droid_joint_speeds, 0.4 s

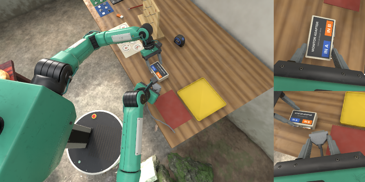R joints 75 -10 -82 89 -131 64 38, 488 336 111, 32 61 -73, 89 -46 0, 42. L joints -14 59 28 109 -93 86 -42, 465 520 46, 35 -40 -85, -75 -66 1, 69. Torso joints 544. Camera 515 57 765, -16 35 -92, 97 20 -10

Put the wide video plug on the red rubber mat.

[-0.11, 0.13, -0.02, -0.38, 0.17, -0.33, -0.48, 0.70, 0.15, 0.15, -0.14, -0.37, 0.25, 0.15, -0.60, 0.46, 0.000]
